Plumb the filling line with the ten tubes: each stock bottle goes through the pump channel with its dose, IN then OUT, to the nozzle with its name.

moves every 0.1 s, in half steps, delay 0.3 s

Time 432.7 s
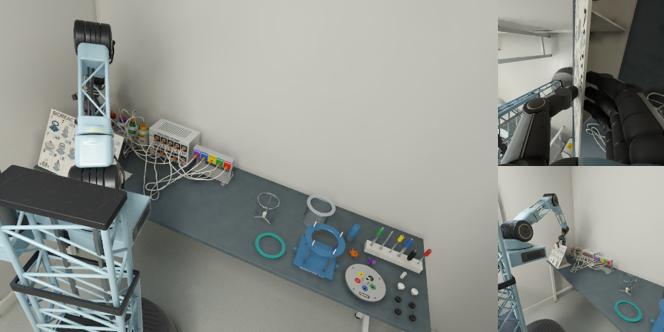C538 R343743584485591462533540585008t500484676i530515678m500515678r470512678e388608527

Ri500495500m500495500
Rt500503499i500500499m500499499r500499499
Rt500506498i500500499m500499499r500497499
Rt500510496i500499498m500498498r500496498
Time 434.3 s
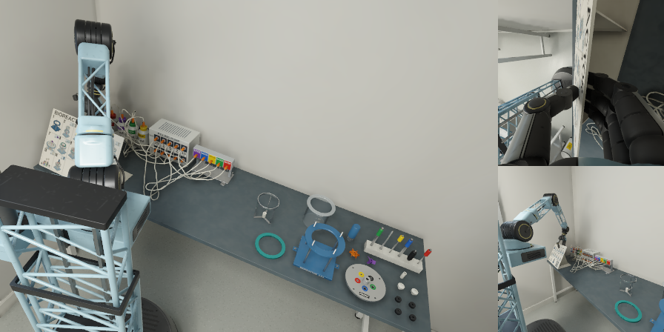C538 R345743584485591462533540585000t500485675i530508677m500507677r470506678e389607527

R549498492
R549498492
R551498490
R551498492
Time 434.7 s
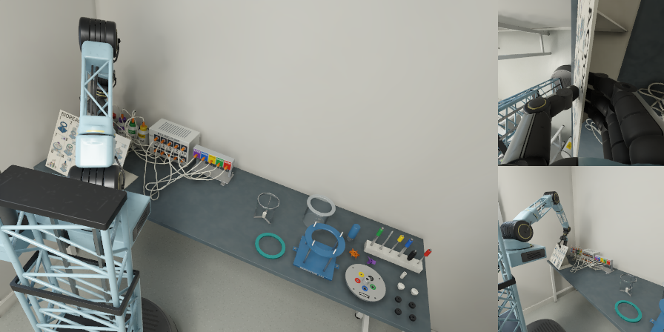C538 R354743582485591463533540585000t500485675i530508677m500507677r470506678e393605526

R549498492
R549498492
R549498490
R549498490
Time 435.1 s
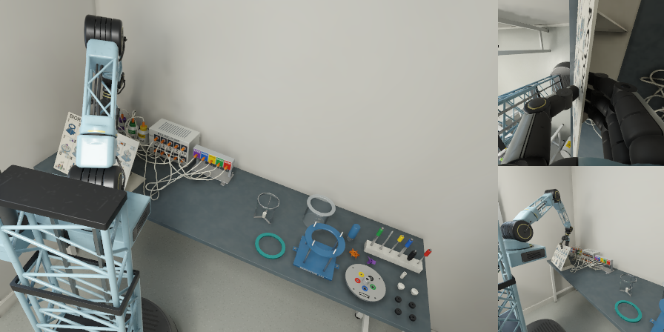C538 R364743580485591463533540585000t500485675i530508677m500507677r470506678e398602525

R549498492
R549498490
R545498491
R541498493
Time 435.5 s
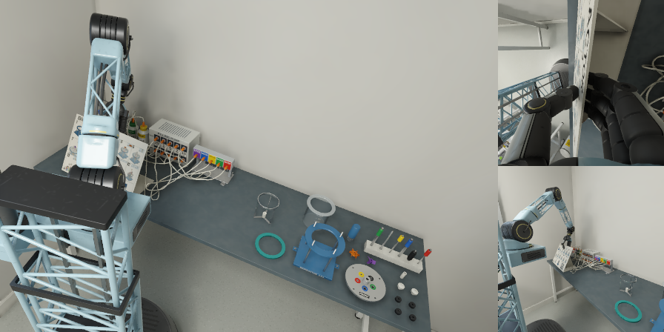C538 R373743579485592463533540585000t500485675i530508677m500507677r470506678e403599524

R534498495
R526498496
R514498498
R506498499
